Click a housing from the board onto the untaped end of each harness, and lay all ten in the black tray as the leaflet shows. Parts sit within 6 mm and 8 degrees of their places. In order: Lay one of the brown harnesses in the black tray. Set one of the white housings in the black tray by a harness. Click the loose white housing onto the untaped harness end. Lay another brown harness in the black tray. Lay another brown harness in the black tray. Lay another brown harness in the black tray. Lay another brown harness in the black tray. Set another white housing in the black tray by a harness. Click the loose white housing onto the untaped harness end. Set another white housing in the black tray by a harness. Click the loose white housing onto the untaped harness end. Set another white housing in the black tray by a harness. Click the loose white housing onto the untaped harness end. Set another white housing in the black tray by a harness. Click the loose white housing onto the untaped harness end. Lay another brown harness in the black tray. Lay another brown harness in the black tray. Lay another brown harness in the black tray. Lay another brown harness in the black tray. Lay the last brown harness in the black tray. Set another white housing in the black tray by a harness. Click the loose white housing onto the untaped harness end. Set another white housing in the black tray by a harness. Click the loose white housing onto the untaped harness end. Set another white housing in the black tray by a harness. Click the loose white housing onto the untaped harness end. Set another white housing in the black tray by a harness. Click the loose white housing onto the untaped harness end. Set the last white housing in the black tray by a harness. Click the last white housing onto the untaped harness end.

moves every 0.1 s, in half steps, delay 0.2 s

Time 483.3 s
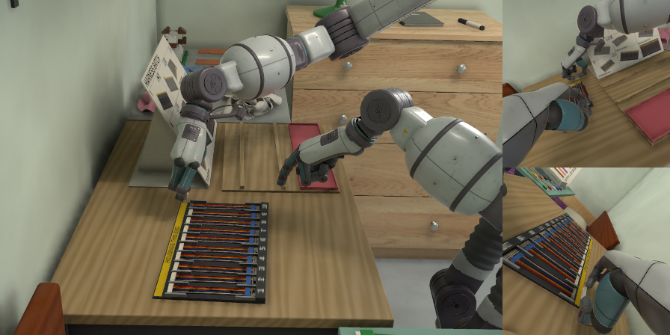C525 R466666566478598496487493401009t524536634i527576636m509555582e563597666 L540653559501597526600500496000t544404617i540364650m507450581e648640470

R498502499500500500500m500500503
R500500500t501503499
hold
hold
hold
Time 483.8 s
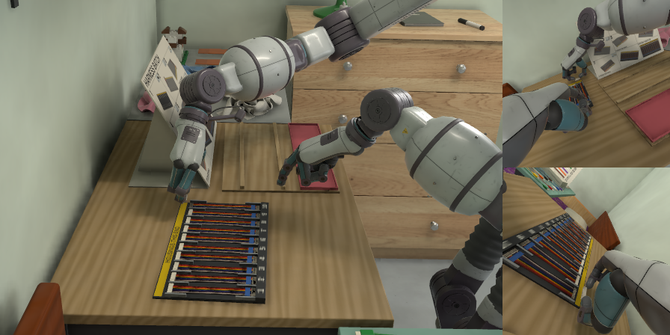C525 R465666566478598496487493401009t524536633i526577636m509555585e563597665 L540653558501597526600500496000t544404617i540364650m507450581e648640470

R497510500
R496520502
R498522503
R499518502
R500512500
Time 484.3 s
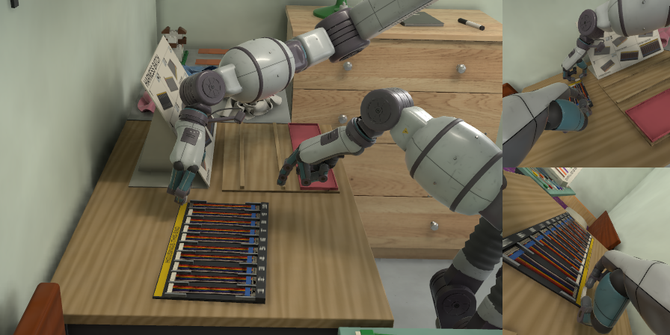C525 R465669566479598496487493401009t525536634i526576636m509555585e563598664 L540653559501597526600500496000t544404617i540364650m507450581e648640470

hold
R500502500
hold
hold
hold
Rt500502499i500498499
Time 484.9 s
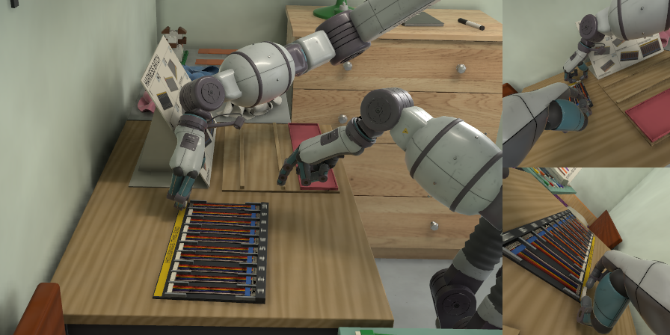C525 R465671566478598496487493401009t525536634i526576636m509555585e564599663 L540653559501597526600500496000t544404617i540364650m507450581e648640470

Rt500501500i500499500
Rt500499500i500501500
hold
Rt500498500i500502500
Rt500496500i499505500m500500503
Rt500497500m500500506
Rt500499500m500500506
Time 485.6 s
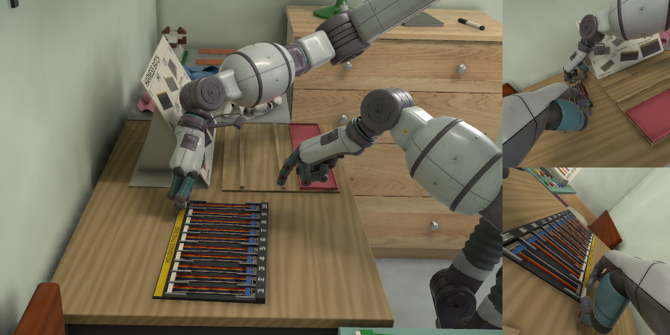C525 R465671566478598496487493401011t525535633i526578636m509555585e564599663 L540653559501597526600500496000t544404617i540364650m507450581e648640470

Rt500501500m500500504
Rm500500502
hold
Rm500500501
hold
Rt500499500i500502499
hold
R500502500
R501502498
R502502497
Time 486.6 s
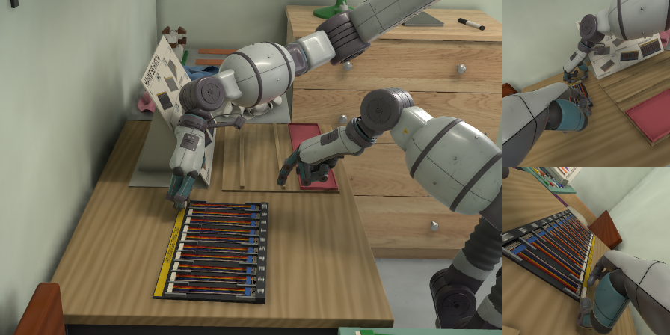C525 R465671566478598496487493401016t524533633i526583635m509555593e564599663 L540653559501597526600500496000t544404617i540364650m507450581e648640470

R502500497
R502500497
hold
hold
hold
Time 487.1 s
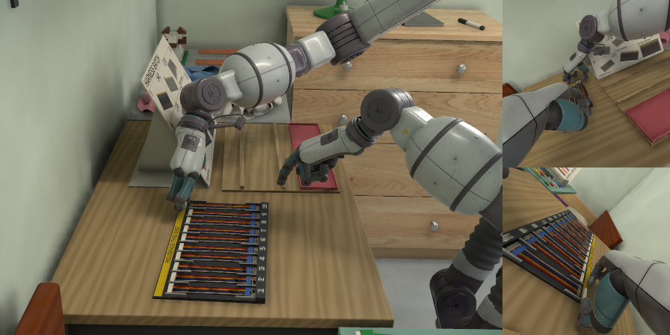C525 R465671566478598496487493401016t524533633i526584635m509555593e564599663 L540653559501597526600500496000t544404617i540364650m507450581e648640470

hold
hold
hold
hold
R500502497
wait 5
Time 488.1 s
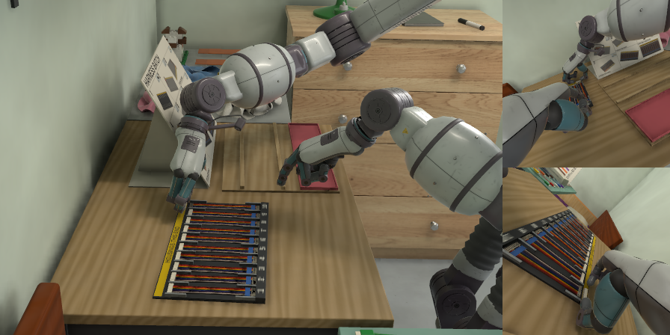C525 R465671565478598496487493401016t524533633i526584635m509555593e564599663 L540653559501597526600500496000t544404617i540364650m507450581e648640470

hold
hold
hold
R500500503
R501500506
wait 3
R500488500 L479508501
R500478500500502500500t500498500i500502500 L456518501
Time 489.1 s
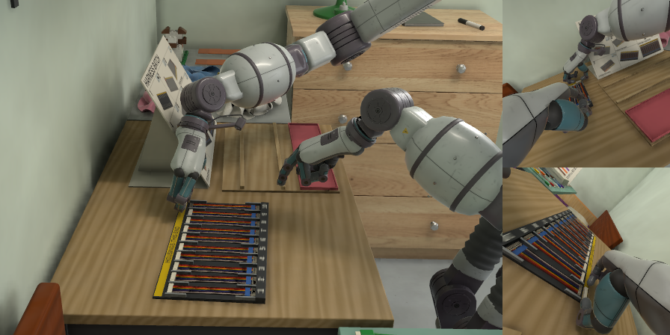C525 R465671566478598496487493401016t524533633i526584635m509555593e564599663 L540653559501597526600500496000t544404617i540364650m507450581e648640470

R500480500500514497500t500494500i499505500 L432528503
R503492500499530494500t500493500i499506500 L424536504500498500500
R504500501501546493500t500495500 L442536503
R506498499499558492500 L470532502
R508496499499564492500 L490522500
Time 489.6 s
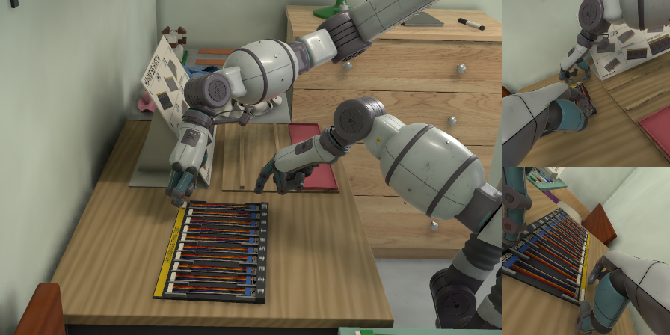C525 R466668566481598499473493404025t524527633i525589635m509555593e565599665 L526660559502597526600499496000t544404617i540364650m507450581e639641473

R508496499497566490500 L497512498
R508498499496568492500 L498506499
R507500501496568492500 L500506500
R506500502495568494500
R506498502495568494500e530548455
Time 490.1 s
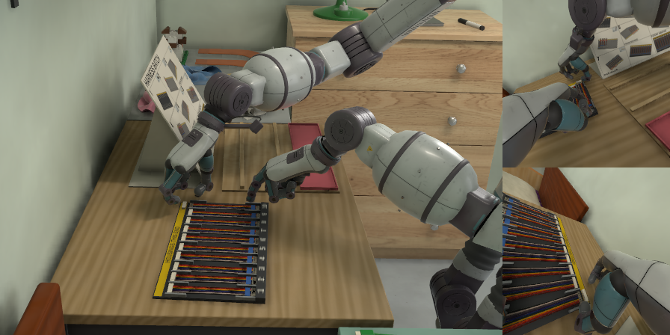C525 R468668567491600504424496435026t524526633i525590635m509555593e572607664 L523664559501597526600500496000t544404617i540364650m507450581e637641474

R509502502496566495500 L500500500
R506500502495560496500
R504500501497544498500
R503500502500530500500
R504502501500516500500
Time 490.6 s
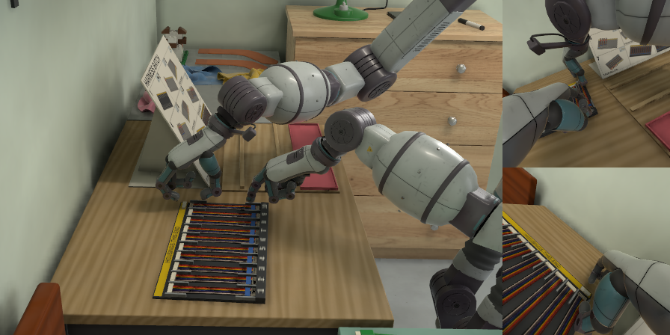C525 R470668567499600500401499486026t524526633i525590635m509555593e580619653 L523664559501597526600500496000t544404617i540364650m507450581e638641475

R503502500500508500500
R500500500502504501500
hold
R500500500501502498500
R500500500
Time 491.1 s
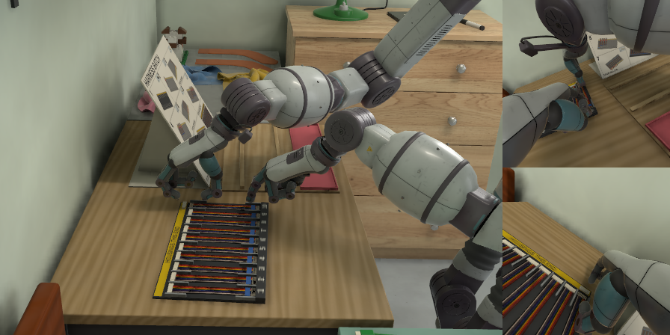C525 R471668567498600500400498498026t524526633i525590635m509555593e582622648 L523664559501597526600500496000t544404617i540364650m507450581e638641475

R500500500500500500500
hold
hold
R500506500501500493500 L502516501
R500514500501502486500 L503532502
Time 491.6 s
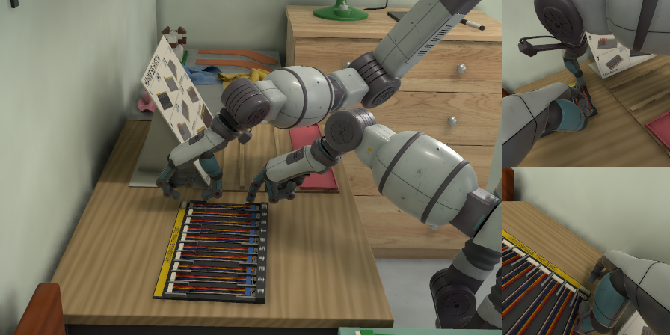C525 R471668567499600500400499498026t524526633i525590635m509555593e582622648 L523664559501597526600500496000t544404617i540364650m507450581e638641475

R500518500499502484500e483492492 L506540502
R501518498500500490500e488494496 L506536499
R502512501499500494500 L511540496
L514544495i498505502
L511538496i496506503
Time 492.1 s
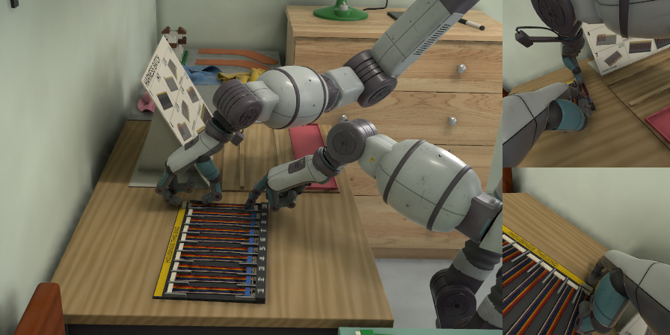C525 R472672567508600500400508499026t524526633i525590635m509555593e579621646 L524670560499596527600503496000t544404617i543358647m507450581e641641474

L504532498i495512506
Li493515507
Li493517508
Li492518508
Li491520509
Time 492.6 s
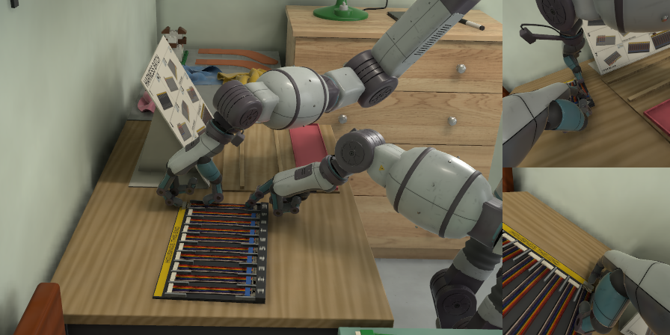C525 R472672567509600500400509499026t524526633i525590635m509555593e579621646 L525672559494596528600507496000t544404617i545352644m507450581e646641473

R494500501 Li490521509
R492500501 Li490523509
Li490524509
Li490526509
Li490527509
Ri500501501 Li490529510
R501500498 Li490530510
R510500497502500501500 Li490532510
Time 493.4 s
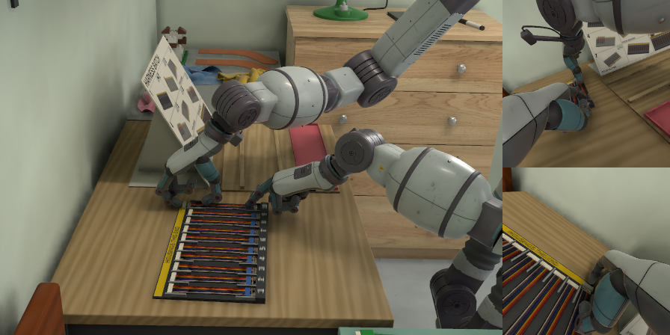C525 R471672568509600500400509499026t524526633i525590635m509555593e579621646 L525672560493596528600508496000t544404617i543355645m507450581e645641473

R516502495500500503500 Li490529509
R518504496501500506500 Li490530509
R517506498499500507500 Li490531509
R516510499500500510500 Li490532509
R514510498500500513500i500497500 Li491533508
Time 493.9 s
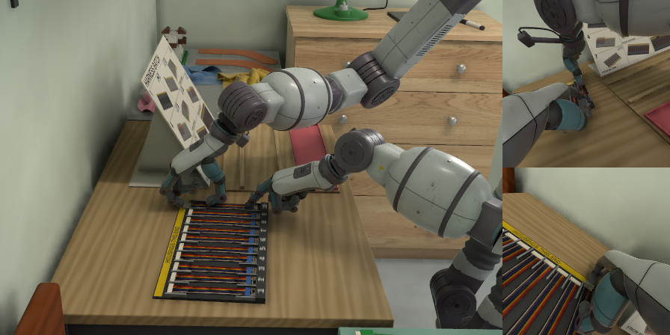C525 R474672567506600500400506499027t524526633i524593636m509555593e582622647 L525671560493596528600509496000t544404617i541357647m507450581e645640473

R508510499i500496499 Li491534508
Ri501495499
Ri501494499 L504536498i492533507
Ri501494499
R503510500i501493498
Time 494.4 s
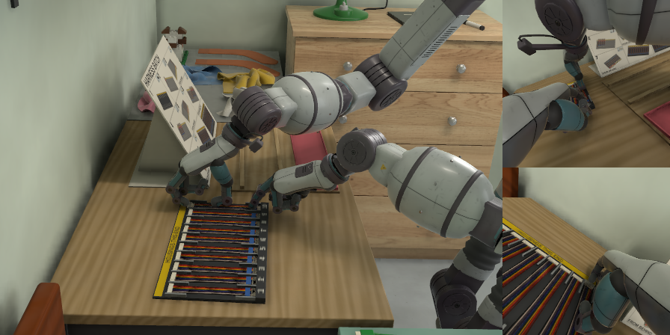C525 R476672567498600500400498500027t524526632i524594636m509555593e586624649 L525671560492595529599510496000t544404617i540362649m507450581e646640473

R508510499500498500500 Li492533507
R516510499i501492498
R520510500501496498500t499498502i501491498
R521512499
R524512498i502487498
